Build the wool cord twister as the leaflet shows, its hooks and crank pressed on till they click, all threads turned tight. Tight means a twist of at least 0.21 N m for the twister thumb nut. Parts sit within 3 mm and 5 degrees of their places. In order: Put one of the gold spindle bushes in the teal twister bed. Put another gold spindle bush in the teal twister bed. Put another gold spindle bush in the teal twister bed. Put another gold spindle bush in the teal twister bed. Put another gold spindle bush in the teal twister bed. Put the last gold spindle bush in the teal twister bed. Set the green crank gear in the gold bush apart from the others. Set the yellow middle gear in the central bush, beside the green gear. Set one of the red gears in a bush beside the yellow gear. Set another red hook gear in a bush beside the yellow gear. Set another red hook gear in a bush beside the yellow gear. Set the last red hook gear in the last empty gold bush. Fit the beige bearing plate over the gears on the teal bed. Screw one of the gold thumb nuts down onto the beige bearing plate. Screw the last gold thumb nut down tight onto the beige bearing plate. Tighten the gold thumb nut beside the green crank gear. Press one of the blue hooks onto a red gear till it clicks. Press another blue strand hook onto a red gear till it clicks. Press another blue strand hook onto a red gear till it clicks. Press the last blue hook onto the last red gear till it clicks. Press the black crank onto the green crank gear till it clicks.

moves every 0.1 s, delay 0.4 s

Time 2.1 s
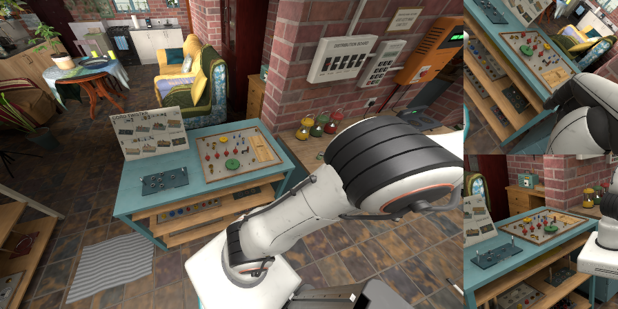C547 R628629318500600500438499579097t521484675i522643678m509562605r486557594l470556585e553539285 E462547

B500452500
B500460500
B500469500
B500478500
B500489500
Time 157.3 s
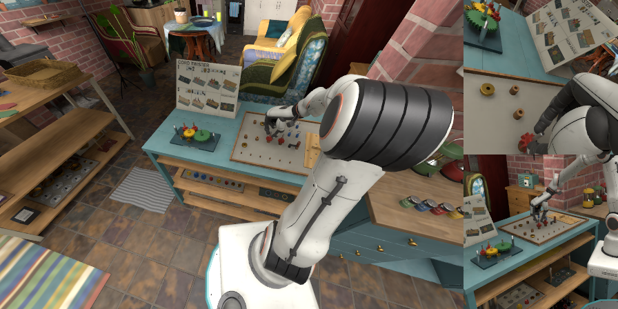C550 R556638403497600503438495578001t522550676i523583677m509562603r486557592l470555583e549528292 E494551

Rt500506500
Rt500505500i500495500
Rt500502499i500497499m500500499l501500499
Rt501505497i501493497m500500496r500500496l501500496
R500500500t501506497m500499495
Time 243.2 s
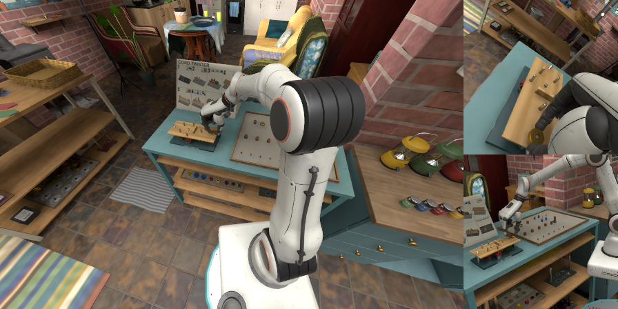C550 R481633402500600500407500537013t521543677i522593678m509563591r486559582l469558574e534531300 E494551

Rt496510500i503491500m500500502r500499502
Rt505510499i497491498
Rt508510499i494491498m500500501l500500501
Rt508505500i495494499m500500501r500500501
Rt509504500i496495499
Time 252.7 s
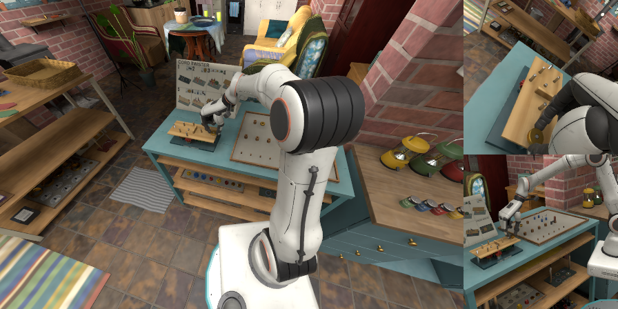C550 R481633402500600501407500537011t520545678i522591679m509563599r486558588l470557579e534531300 E494551

Rt482508500i516492500
Rt488510500i512491500
Rt497510499i504491499
Rt505510499i497491498
Rt508509499i494491498
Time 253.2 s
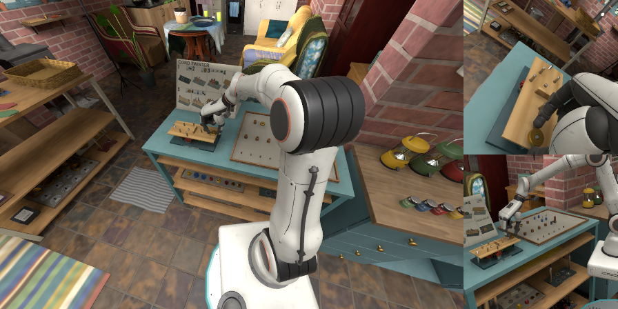C550 R481633402500600500407500537013t509543678i533593679m509563599r486558588l470557579e534531300 E494551

Rt508505500i495494499
Rt508504500i496495499
Rt509503499i495496498
Rt511503499i494496498
Rt512503498i493497497
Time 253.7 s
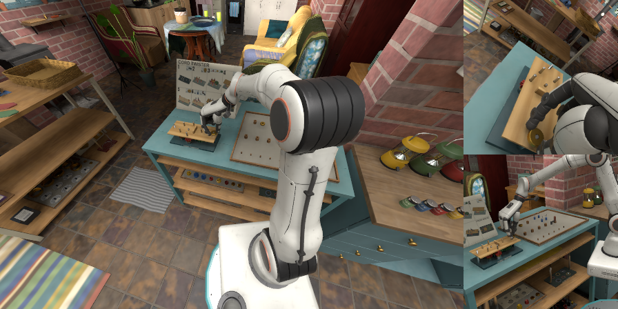C550 R481633402500600500407500537000t503554677i538583678m509563599r486558588l470557579e534531300 E494551

Rt513505498i492496497
Rt513506498i492495498
Rt512507498i493493498
Rt510509498i495492498
Rt505499500i497501500
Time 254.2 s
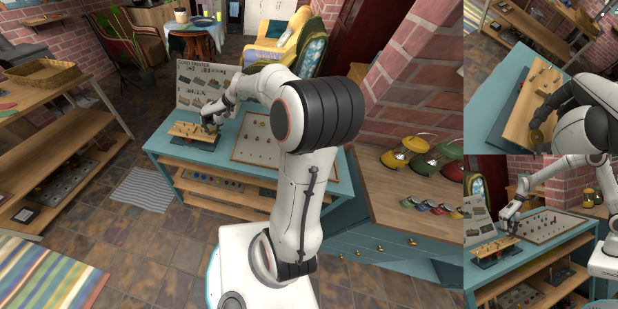C550 R481633402500600500407500537006t510548677i532588679m509563599r486558588l470557579e534531300 E494551

Rt502496500i499504500
Ri501504500
Rt495498500i506502500
Rt487502500i512498500
Rt482507500i516493500
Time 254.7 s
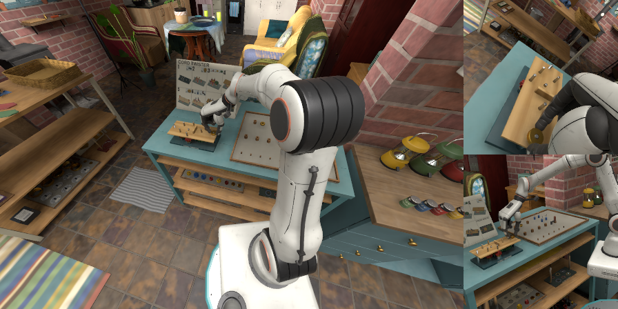C550 R481633402500600500407500537013t520543677i522593679m509563599r486558588l470557579e534531300 E494551

Rt484509500i514491500
Rt493509499i507491499
Rt502510499i499491498
Rt508510499i495491498
Rt509506500i495494499
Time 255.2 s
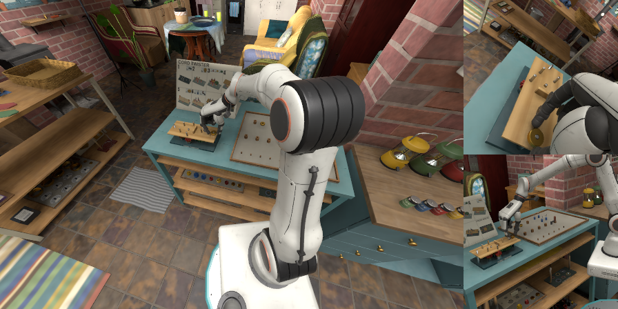C550 R481633402500600500407500537010t505545678i537590679m509563599r486558588l470557579e534531300 E494551

Ri496495499
Rt509504500i496496499
Rt510503499i494496498
Rt512503499i493496498
Rt513504498i492496497
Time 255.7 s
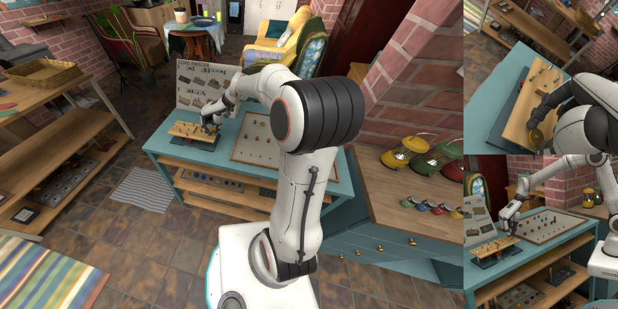C550 R481633402500600500407500537000t504553677i538583678m509563599r486558588l470557579e534531300 E494551

Rt513505498i492495497
Rt513507498i493494498
Rt511508498i494492498
Rt505500500i496500500
Rt503497500i498503500
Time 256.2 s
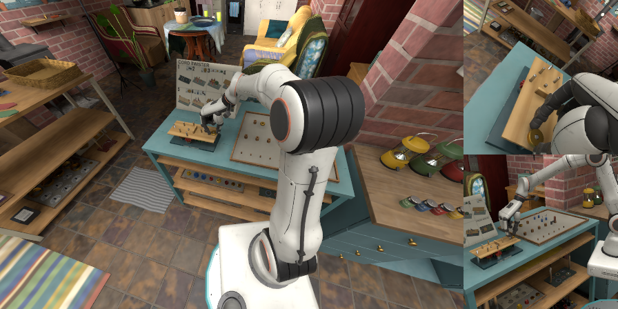C550 R481633402500600500407500537008t511547677i530589679m509563599r486558588l470557579e534531300 E494551

Rt501495500i500504500
Rt498497500i503503500
Rt490500500i509500500
Rt483505500i515495500
Rt482509499i516492499
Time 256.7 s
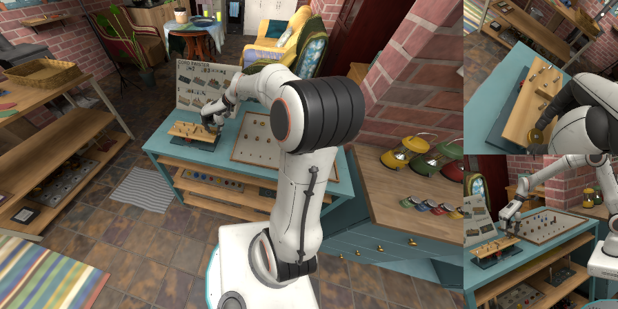C550 R481633402500600500407500537013t521543677i522593679m509563599r486558588l470557579e534531300 E494551

Rt489510499i510491499
Rt499510499i502492499
Rt506510500i496491499
Rt508509500i495491499
Rt508505500i496494499
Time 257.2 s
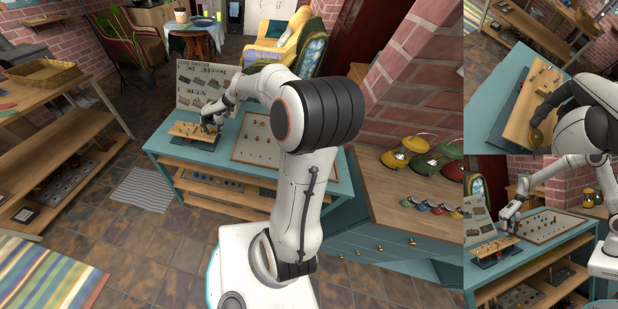C550 R481633402500600500407500537005t501549677i541587678m509563599r486558588l470557579e534531300 E494551

R501500499t509504499i496495498
Rt510503499i495496497
Rt511503499i493496498
Rt512504499i492496498
Rt513505499i492495498
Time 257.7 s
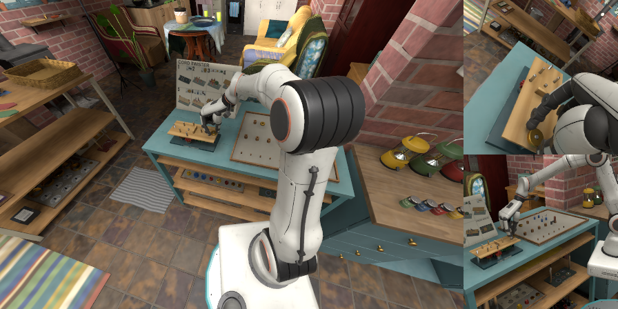C550 R481633402500600500407500537000t504553677i538584679m509563599r486558588l470557579e534531300 E494551

Rt513506498i493494497
Rt512507498i494493498
Ri495492498
Rt504498500i497502500
Rt502495500i499504500
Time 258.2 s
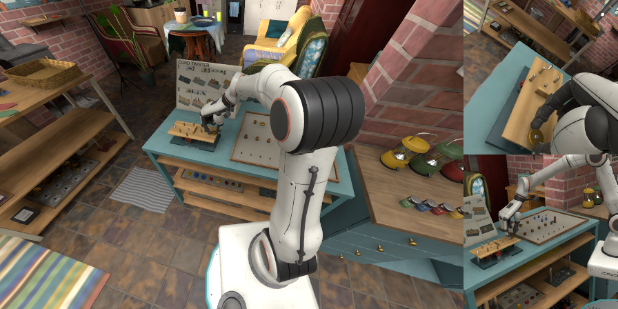C550 R481633402500600501407500537009t514546678i527590679m509563599r486558588l470557579e534531300 E494551

Rt500495500i501504500
Rt493498500i506502500
Rt486503500i513497500
Rt482508500i517493500
Rt486510499i513491499
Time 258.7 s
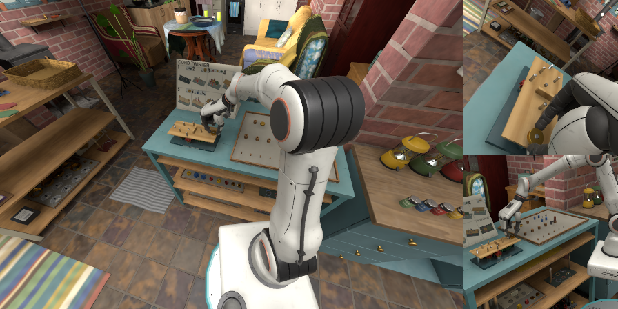C550 R481633402500600500407500537014t521543677i522593679m509563599r486558588l470557579e534531300 E494551

Rt495510499i505491499
Rt504510499i498491498
Rt508510499i495491498
Rt508506500
Rt508504500i496495499
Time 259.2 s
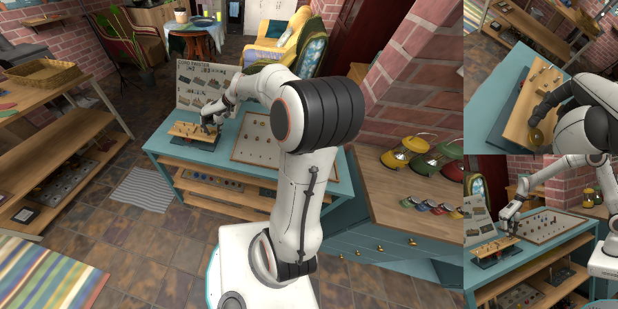C550 R481633402500600500407500537003t501550677i541586678m509563599r486558588l470557579e534531300 E494551

Rt509503500i495496499
Rt510503499i493496498
Rt511503499i492496498
Rt512504498i492496497
Rt513506498i493494498
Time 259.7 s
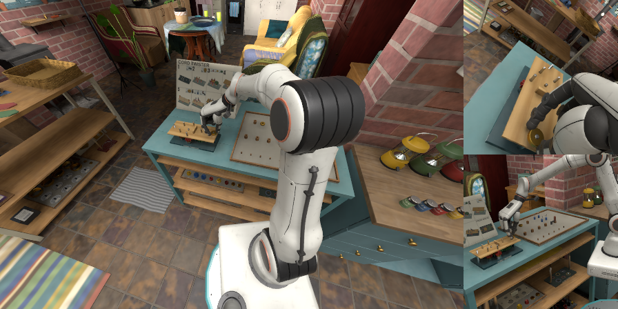C550 R481633402500600500407500537000t505552677i537584679m509563599r486558588l470557579e534531300 E494551

Rt512507498i494493498
Rt510508498i495492498
Rt505499500i496501500
Rt503497499i498503499
Rt501496499i499505499
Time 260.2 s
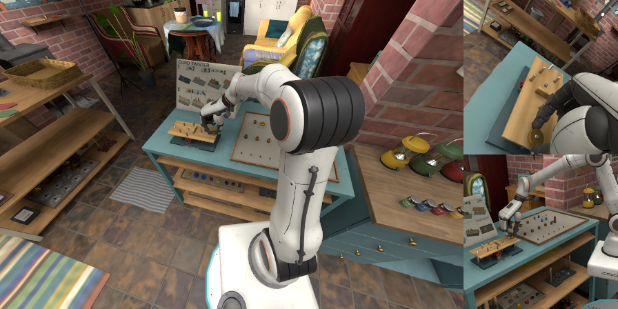C550 R481633402500600500407500537009t515546677i527590679m509563599r486558588l470557579e534531300 E494551

Rt496497500i504503500
Rt489500500i511500500
Rt483506500i517494500
Rt483510500i515491500
Rt491510500i508491500
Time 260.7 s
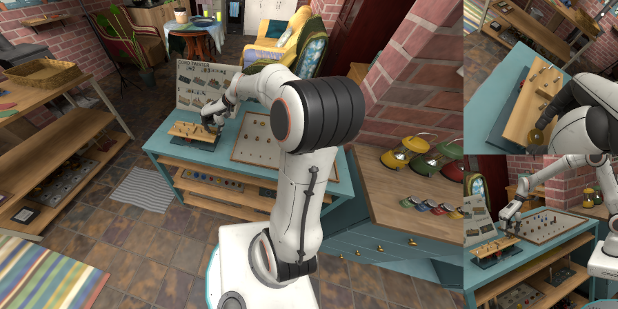C550 R481633402500600500407500537015t521542677i522594678m509563599r486558588l470557579e534531300 E494551

Rt500510499i500491499
Rt507510499i495490498
Rt508508499i495491498
Rt508504500i496495499
Rt509503500i496496498
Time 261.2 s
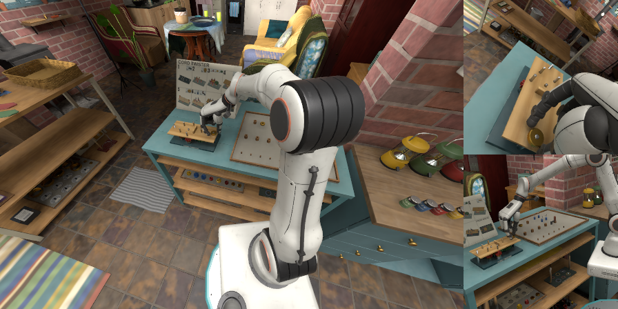C550 R481633402500600500407500537000t501552677i541584678m509563599r486558588l470557579e534531300 E494551

Rt510503500i494496498
Rt511503499i493496498
Rt512504499i492496498
Rt513505498i492495498
Rt513506498i493494498
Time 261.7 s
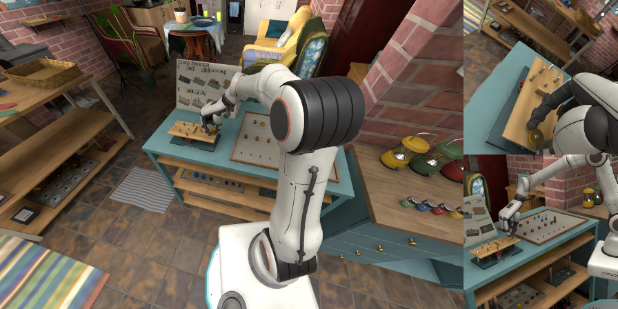C550 R481633402500600500407500537000t505552677i537584679m509563599r486558588l470557579e534531300 E494551

Rt511507497i494493497
Rt509509497
Rt504498500i498502500
Rt501495500i499505500
Rt499496500i502504500
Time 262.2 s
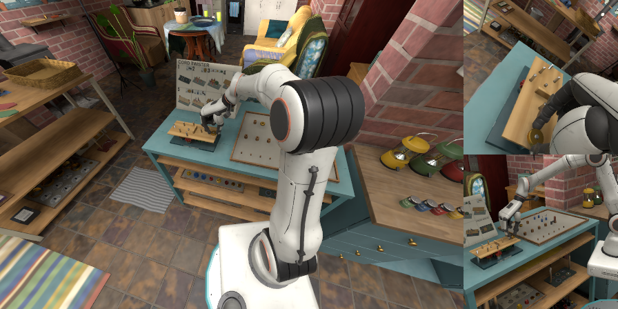C550 R481633402500600500407500537010t516546678i525590679m509563599r486558588l470557579e534531300 E494551

Rt492499500i508501500
Rt485504500i515496500
Rt482509500i516492500
Rt487510500i511491500
Rt496510499i503491499
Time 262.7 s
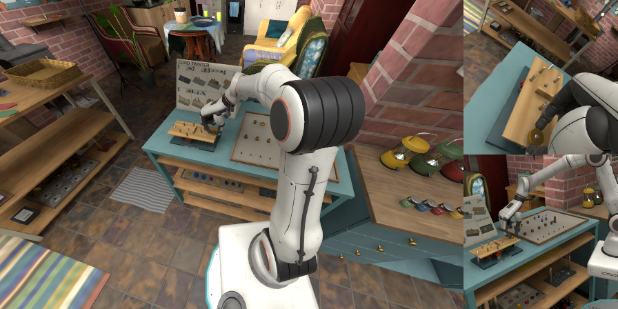C550 R481633402500600500407500537016t520541677i523595678m509563599r486558588l470557579e534531300 E494551

Rt505510499i497491498
Rt508509499i494491498
Rt508505500i495494499
Rt508503500i496495499
Rt510503500i496496498
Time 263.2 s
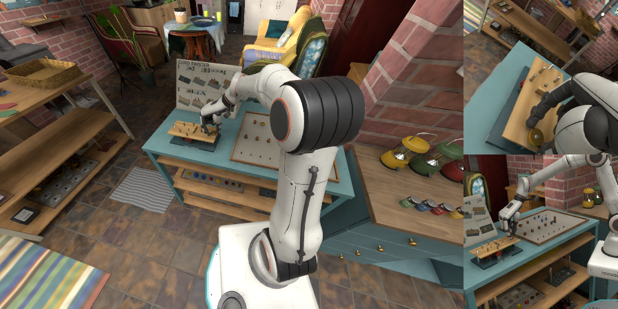C550 R481633402500600500407500537000t501553677i540584678m509563599r486558588l470557579e534531300 E494551

Rt510503499i494496498
Rt512503498i493496497
Rt513504498i492495497
Rt513505498i492494497
Rt512507498i493493498
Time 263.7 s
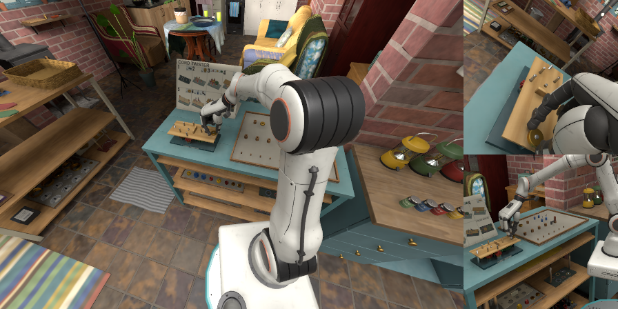C550 R481633402500600500407500537001t506551677i536585679m509563599r486558588l470557579e534531300 E494551

Rt510508498i495492498
Rt505499500i497501500
Rt503496500i499504500
Rt501496500
Rt495498500i506502500
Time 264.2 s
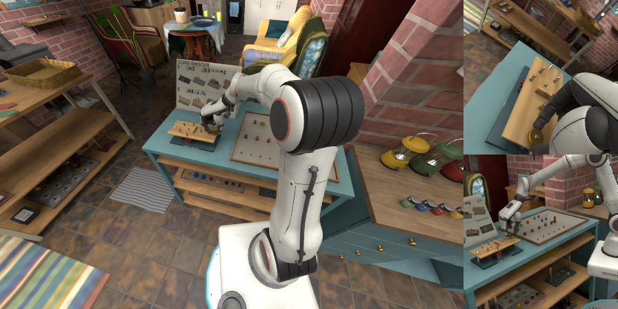C550 R481633402500600500407500537010t518545677i523591679m509563599r486558588l470557579e534531300 E494551

Rt487502500i512498500
Rt482507500i517494500
Rt484509500i514491500
Rt493509499i507491499
Rt502510499i499491498
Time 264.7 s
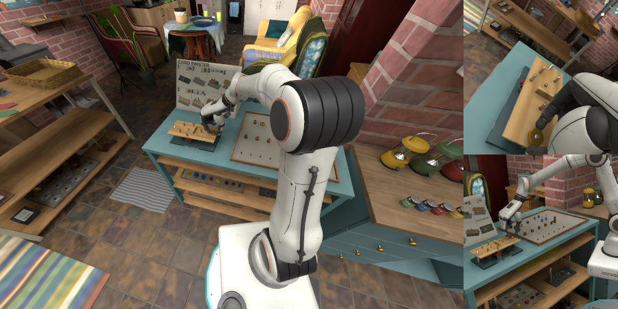C550 R481633402500600500407500537016t518541677i525595679m509563599r486558588l470557579e534531300 E494551

Rt508510499i495491498
Rt508506500i495494499
Rt508504500i496495499
Rt508503500i495496499
Rt510503499i495496498
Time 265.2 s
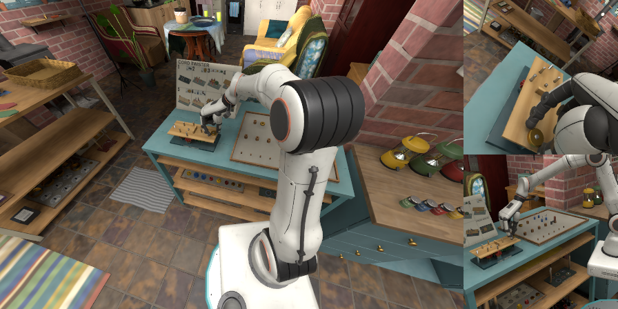C550 R481633402500600500407500537000t503554677i539583678m509563599r486558588l470557579e534531300 E494551

Rt511503499i493496498
R501500499t512504498i492496497
Rt513505498i492495497
Rt513507498i493494498
Rt511508498i494493498
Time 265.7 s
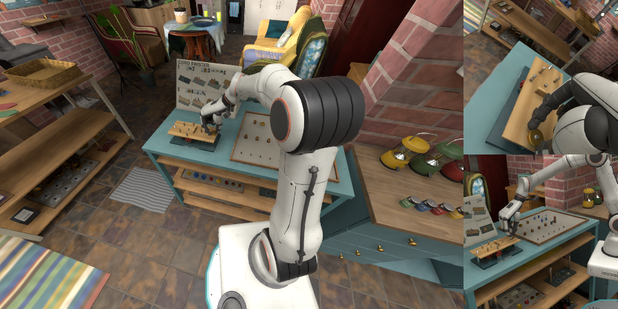C550 R481633402500600500407500537004t508550677i534586679m509563599r486558588l470557579e534531300 E494551

Rt506500500i495500500
Rt504497500i498502500
Rt503495500i500504500
Rt498497500i503503500
Rt490500500i510500500
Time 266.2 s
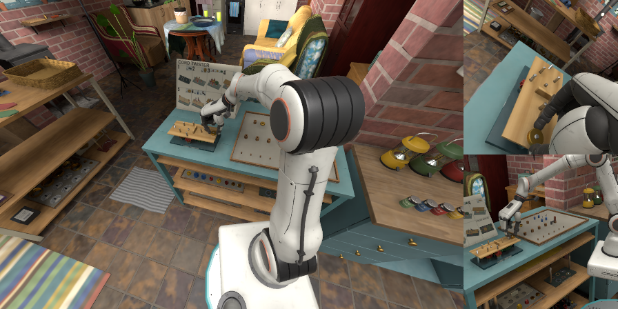C550 R481633402500600501407500537011t518545677i522591679m509563599r486558588l470557579e534531300 E494551

Rt483505500i515495500
Rt483509500i516491500
Rt490510499i510491499
Rt499510499i502492499
Rt506510499i496491498
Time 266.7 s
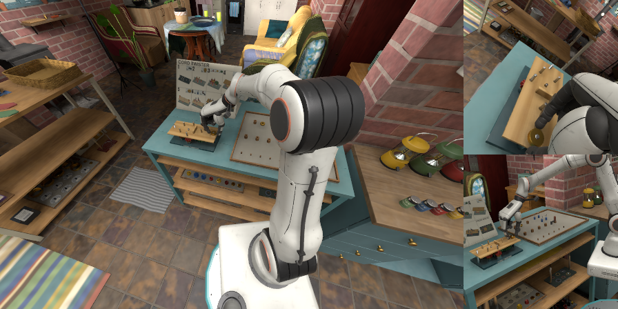C550 R481634402500600500407500537016t514541678i528594679m509563599r486558588l470557579e534531300 E494551

Rt508509499i495491498
Rt508505500i496494499
Rt508504500i496496499
Rt509503499i494496498
Rt511503499i493497498
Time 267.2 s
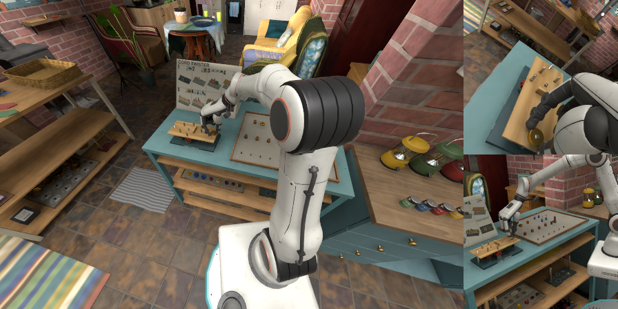C550 R481633402500600500407500537000t503553677i539583678m509563599r486558588l470557579e534531300 E494551

Rt512503499i492497498
Rt513504499i492496498
Rt514505498i492495497
Rt514506498i494493497
Ri495492498
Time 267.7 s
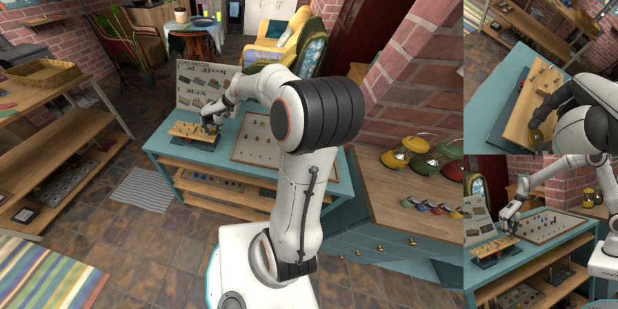C550 R481633402500600500407500537004t507550677i533586679m509563599r486558588l470557579e534531300 E494551

Rt507506499i498494499
Rt506500500i499500500
Rt504495500i500504499
hold
hold
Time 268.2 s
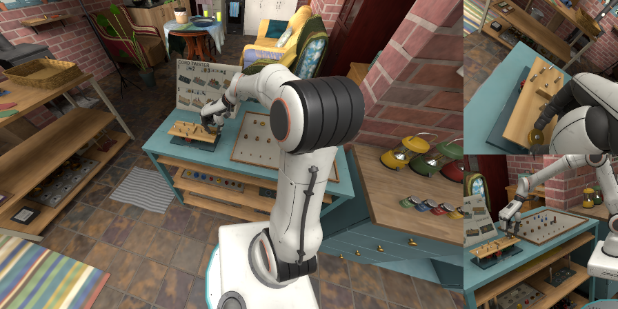C550 R481634402500600500407500537010t516545677i522591679m509563599r486558588l470557579e534531300 E494551

hold
hold
hold
Rm500500502r500499502l500499502
Rt501498500i500499500m499499505r500498504
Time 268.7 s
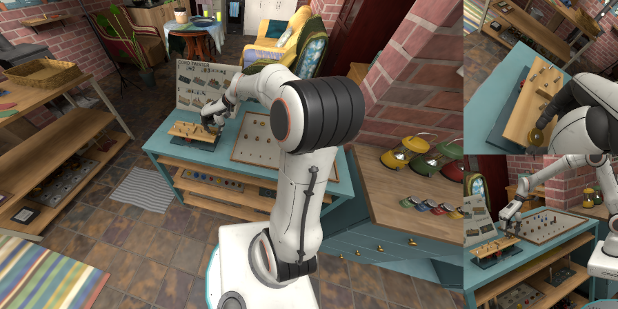C550 R481633402500600500407500537017t521541677i522595678m509563599r486558589l470557580e534531300 E494551

Rm499498505r500498504l500500502
Rt500494500i499503500m499499504r500500503l500500502
R501497499r500501502l500500502
R501494499t500497500
R501489499m500501501l501499501
R501484499l501499501
R502479500
R506478502500501500500l500500501
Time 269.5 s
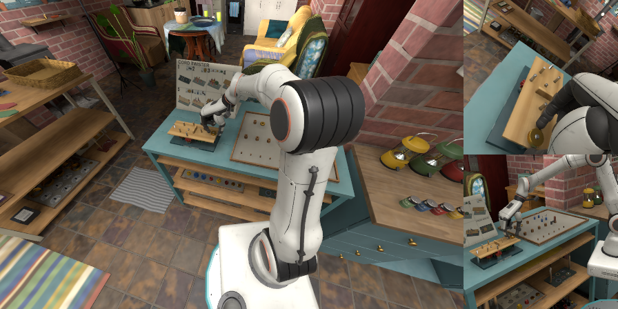C550 R481632402500600500407500537023t521535677i521598678m509561605r486557594l469557583e534531300 E494551

R515484506499502500500
R526493512499504501500
R536498518500506501500
R542499520500507500500
R545499522500508500500
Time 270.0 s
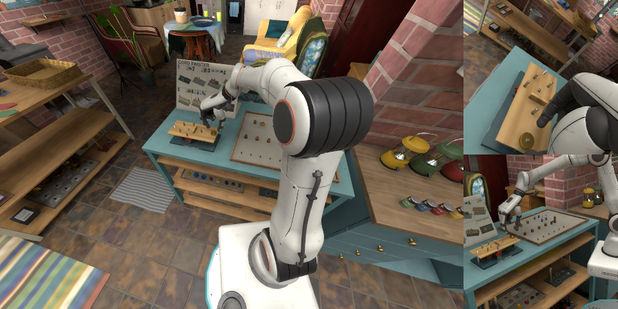C550 R484623403500600500408500538024t521535677i521598678m509562606r486557594l470556584e535530298 E494551

R545499523500509500500
R545500522500509499500
R544500522500509499500
R544499522501509499500
R544499522501510499500
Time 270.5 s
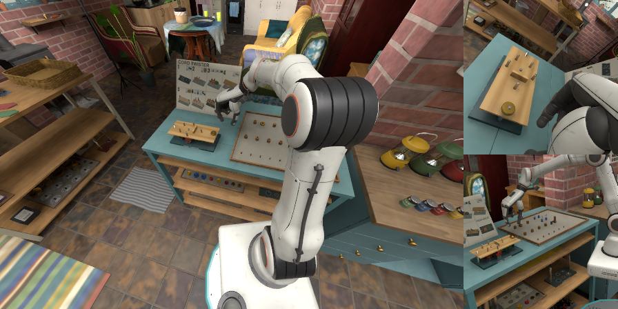C550 R506623415498600500414499551024t521535677i521598678m509562606r486557594l470556585e540532303 E494551

R545499522501510499500
R544501521501509499500
R541502521501509500500
R537506519501508500500
R532514516501507499500
